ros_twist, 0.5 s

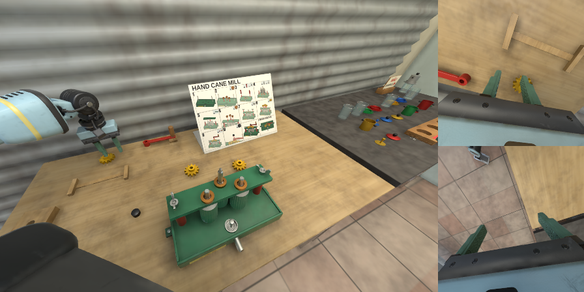R 490 -349 308, -1 -1 -100, 86 51 -1, 110. L 495 562 68, 0 0 -100, -72 69 0, 42. Base. Head 17 41. Camera 210 25 472, 72 22 -66, 29 -96 0

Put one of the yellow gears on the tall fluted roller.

right_twist: {linear: {x: 0.000, y: 0.000, z: 0.000}, angular: {x: 0.00, y: 0.00, z: 0.00}}
right_gripper: {position: 0.110}
left_twist: {linear: {x: -0.002, y: 0.117, z: -0.044}, angular: {x: -0.01, y: 0.00, z: 0.03}}
left_gripper: {position: 0.042}
cmd_vel: {linear: {x: 0.000, y: 0.000}, angular: {z: 0.000}}
head: {pan: 0.00, tilt: 0.00}
